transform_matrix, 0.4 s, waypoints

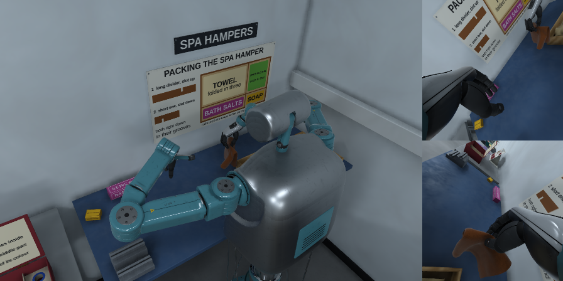R 500 -168 192, 0 0 -100, 44 90 0, 6, tips 14 38 124, 21 58 125, 4 58 126. L 368 260 334, 0 0 -100, -94 35 0, 30, tips 15 -24 124, 21 -69 125, 4 -69 125. Base. Camera -478 696 1200, 64 -48 -60, -59 -81 2
right matrix: -0.900 0.436 -0.003 0.500 0.436 0.900 -0.002 -0.168 0.002 -0.003 -1.000 0.192; gripper: 0.006; thumb: 0.014 0.038 0.124; index: 0.021 0.058 0.125; middle: 0.004 0.058 0.126
left matrix: -0.353 -0.936 -0.002 0.368 -0.936 0.353 0.002 0.260 -0.001 0.002 -1.000 0.334; gripper: 0.030; thumb: 0.015 -0.024 0.124; index: 0.021 -0.069 0.125; middle: 0.004 -0.069 0.125
base: 0.000 0.000 0.000

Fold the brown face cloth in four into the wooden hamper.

right matrix: -0.826 0.564 -0.008 0.514 0.564 0.826 -0.004 -0.287 0.004 -0.008 -1.000 0.207; gripper: 0.000; thumb: 0.016 0.052 0.119; index: 0.020 0.050 0.122; middle: 0.005 0.051 0.123
left matrix: -0.353 -0.936 -0.002 0.368 -0.936 0.353 0.003 0.260 -0.002 0.003 -1.000 0.333; thumb: 0.015 -0.023 0.124
